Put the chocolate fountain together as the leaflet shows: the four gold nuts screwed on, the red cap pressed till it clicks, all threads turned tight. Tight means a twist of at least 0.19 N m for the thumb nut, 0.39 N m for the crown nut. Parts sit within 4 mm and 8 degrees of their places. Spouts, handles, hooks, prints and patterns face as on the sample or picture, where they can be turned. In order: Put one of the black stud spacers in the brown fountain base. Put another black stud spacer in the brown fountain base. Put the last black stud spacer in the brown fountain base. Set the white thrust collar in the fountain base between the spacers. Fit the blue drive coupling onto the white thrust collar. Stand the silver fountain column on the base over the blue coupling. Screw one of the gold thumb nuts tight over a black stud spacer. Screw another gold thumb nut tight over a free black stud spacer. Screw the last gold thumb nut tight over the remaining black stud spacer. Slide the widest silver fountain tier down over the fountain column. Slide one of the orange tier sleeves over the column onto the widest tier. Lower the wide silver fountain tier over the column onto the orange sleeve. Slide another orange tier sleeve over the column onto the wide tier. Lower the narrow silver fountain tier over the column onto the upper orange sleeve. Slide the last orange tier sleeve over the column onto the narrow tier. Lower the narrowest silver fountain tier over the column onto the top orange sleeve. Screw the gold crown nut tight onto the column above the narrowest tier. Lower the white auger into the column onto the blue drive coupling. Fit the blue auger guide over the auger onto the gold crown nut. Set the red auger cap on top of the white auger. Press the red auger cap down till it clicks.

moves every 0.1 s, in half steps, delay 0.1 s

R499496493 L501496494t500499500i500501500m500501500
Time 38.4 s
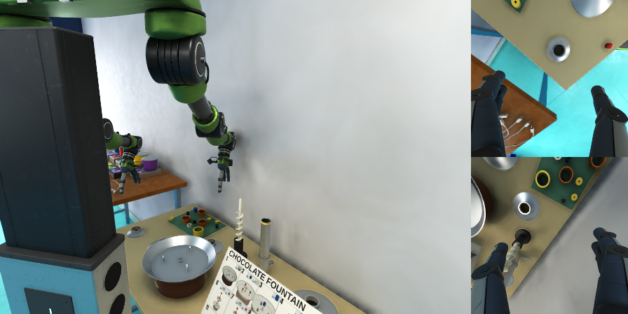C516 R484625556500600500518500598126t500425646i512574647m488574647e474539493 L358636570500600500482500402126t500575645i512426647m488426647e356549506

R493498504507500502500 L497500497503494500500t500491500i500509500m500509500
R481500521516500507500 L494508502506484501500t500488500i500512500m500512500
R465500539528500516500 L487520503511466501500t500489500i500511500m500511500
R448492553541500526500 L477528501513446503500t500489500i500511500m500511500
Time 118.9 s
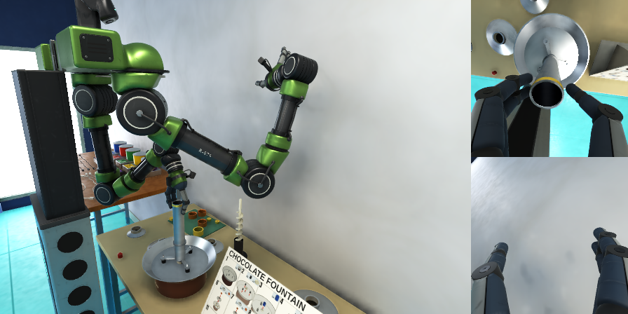C516 R530487497497471596563425479126t500425646i512574647m488574647e513571435 L444616473498600504569504428050t500534645i512466647m488466647e367613500

L502422507506512491500
L516428527518526484500
L536458556535546475500
L553504587545560476500
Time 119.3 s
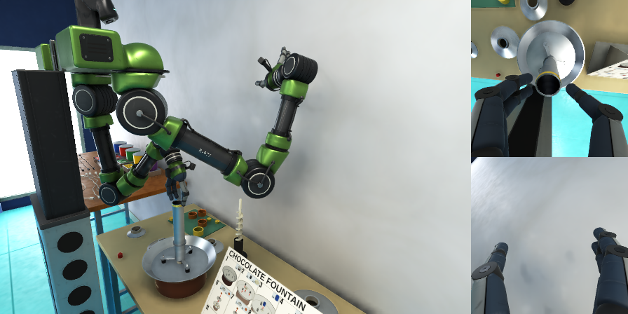C516 R530487497497471596563425479126t500425646i512574647m488574647e513571435 L445607474502600506566503425050t500534645i512466647m488466647e374612499

L562546609552566482500
L562574620552566490500
L559592623550566498500
L555602624546566505500
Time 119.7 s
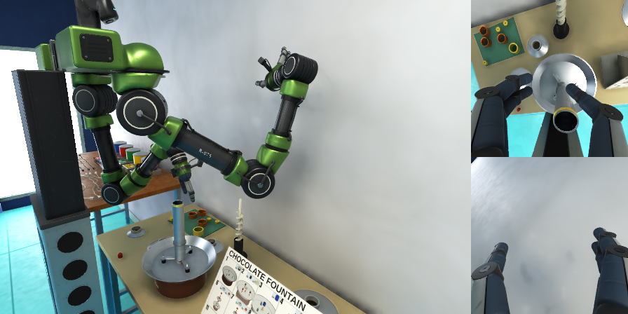C516 R530487497497471596563425479126t500425646i512574647m488574647e513571435 L453608487516595525543516411050t500534645i512466647m488466647e375612500

L549606623545566511500
L544610624542564514500
L540610625539564516500
L537610628535566519500
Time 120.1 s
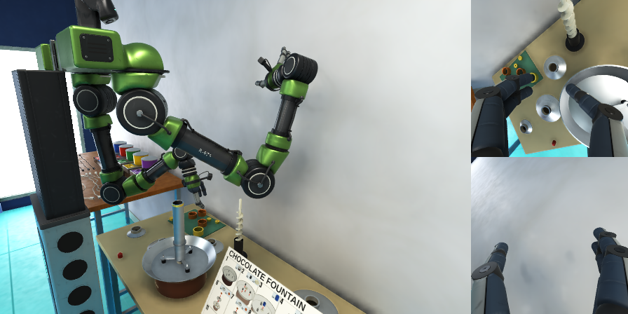C516 R530487497497471596563425479126t500425646i512574647m488574647e513571435 L464626509527587542506542409050t500534645i512466647m488466647e372612502

L535608630532568522500
L530608633529572525500
L527606636526574529500
L521602637523578534500
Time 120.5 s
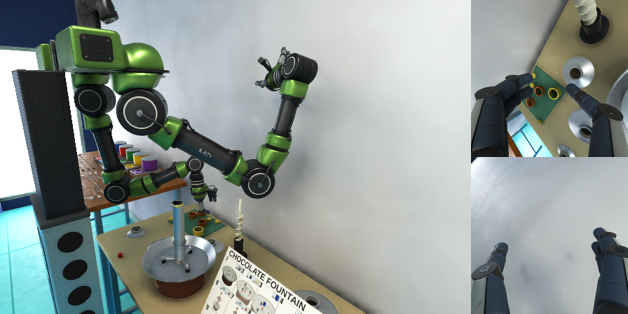C516 R530487497497471596563425479126t500425646i512574647m488574647e513571435 L469641526533582546475555420050t500534645i512466647m488466647e375612504

L516596640518580537500
L506588639515584543500
L494578638510586545500
L482566636507588547500
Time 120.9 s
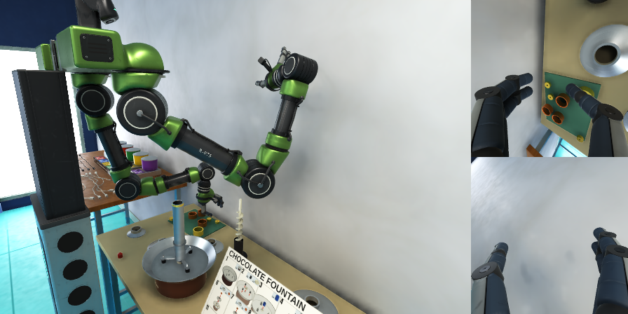C516 R530487497497471596563425479126t500425646i512574647m488574647e513571435 L474659550536584540432553450050t500534645i512466647m488466647e384610509

L470556633502590550500
L463548629502592550500
L456540625500592551500
L453534618500590551500
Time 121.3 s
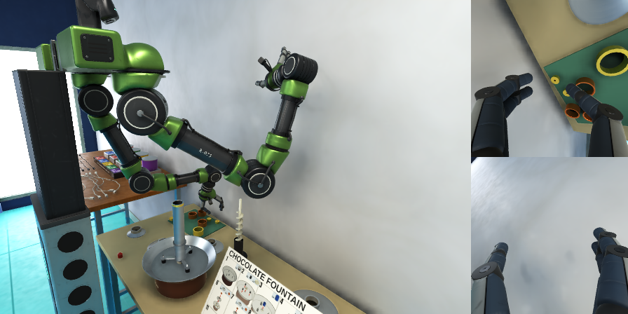C516 R530487498497471596563425479126t500425646i512574647m488574647e513571435 L471669571530592526406533491050t500534645i512466647m488466647e394606518

L454528608499584549500
L457522593498574541500
L464516572500558533500
L474510547501540521500
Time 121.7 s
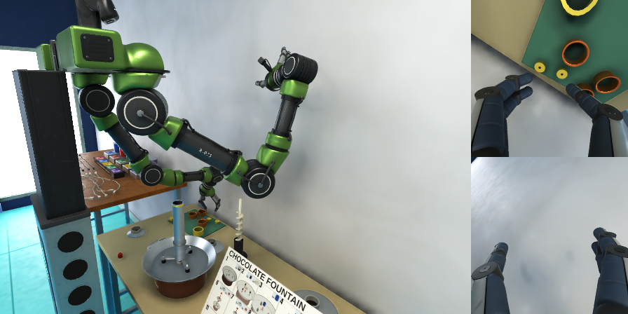C516 R530487498497471596563425479126t500425646i512574647m488574647e513571435 L464675588514598514407509535050t500534645i512466647m488466647e401601527

L486504525501522513500
hold
hold
hold
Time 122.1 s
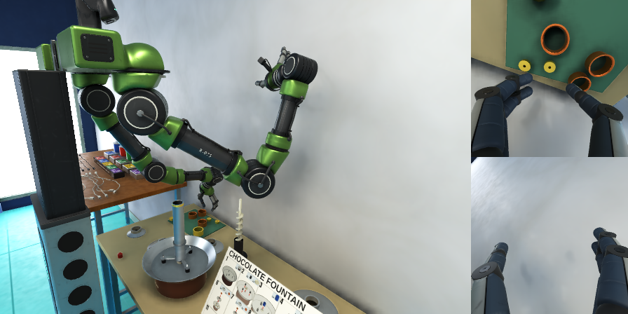C516 R530487498497471596563425479126t500425646i512574647m488574647e513571435 L460676593507599512413500550050t500534645i512466647m488466647e403599530

hold
hold
hold
L500498500
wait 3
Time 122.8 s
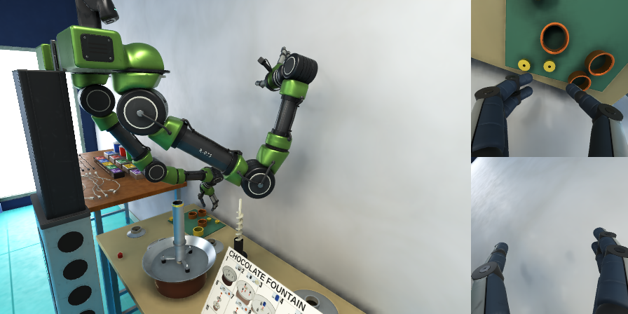C516 R530487497497471596563425479126t500425646i512574647m488574647e513571435 L461676594507599512414500551050t500534645i512466647m488466647e403599530

R496500499 L498500500
R496508499e500510502 L498510500e503508503
R496524499e500526502 L498526500e503524503
R496540501e500542502 L498542500e503542503
R496548501e500550502 L498548500e501548502
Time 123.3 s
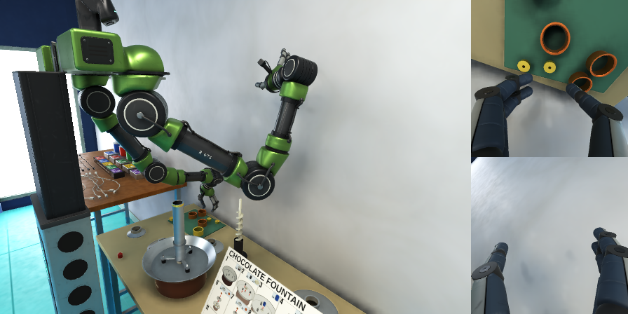C516 R530489497497471596563425479126t500425646i512574647m488574647e513572434 L461678594507599512414500551050t500534645i512466647m488466647e403600530

R496542501e500544502 L498542501e501542502
hold
hold
R494502499
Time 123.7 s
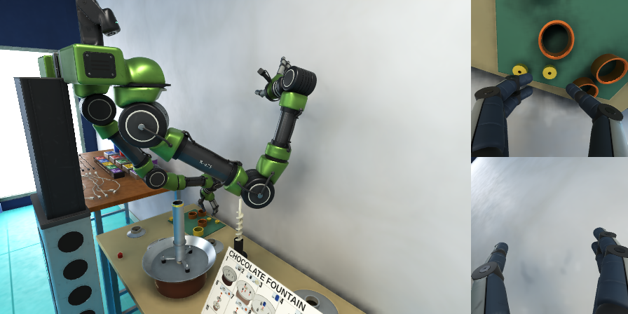C516 R530495498497471596563425479126t500425646i512574647m488574647e513579435 L461685594507599512414500551050t500534645i512466647m488466647e403607530

hold
hold
hold
L498512500t500495500i500505500m500506500
L496526499t500490500i500511500
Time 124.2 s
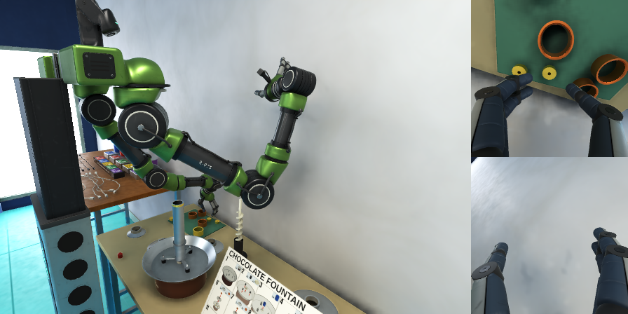C516 R530496497497471596563425479126t500425646i512574647m488574647e513579435 L461685594507599512414500551050t500534645i512466647m488466647e403607530

L495540497500502498500t500495500i500506500
L495548497t500495500i500505500m500506500
L496548499t500499500m500502500
L496540499t500495499i500504499m500504499
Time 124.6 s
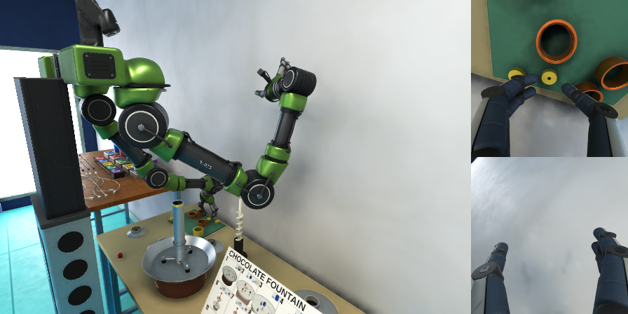C516 R530496497497471596563425479126t500425646i512574647m488574647e513579435 L461689594507599512414500551037t500527645i512474647m488472647e404606531

L498524500t500498500i500503500m500503500
L496512499t500497499i500503499m500504499
Lt500500501i500501500m500502500
hold
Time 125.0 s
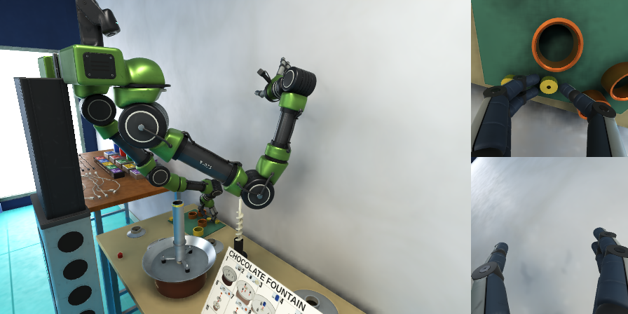C516 R530496498497471596563425479126t500425646i512574647m488574647e513579435 L461695594507599512414500551030t500524645i512477646m488476647e406605533

hold
L498498500
Lt500495500i500503500m500504500
L498500500t500494499i500504500m500505500
Li500504500
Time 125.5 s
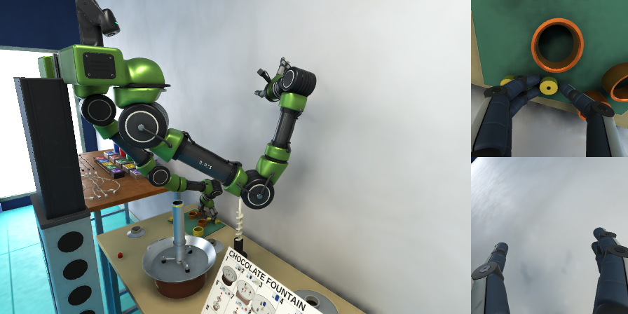C516 R530496497497471596563425479126t500425646i512574647m488574647e513579435 L461695594507599512414500551027t500522646i512478646m488479646e406605533

Lt500494500i500504500m500505500
L498500500t500500501i500504500m500502500
Lt500499500i500501500
L498498500t500495497i500504498m500504498
L498490500t500490495i500506497m500507497
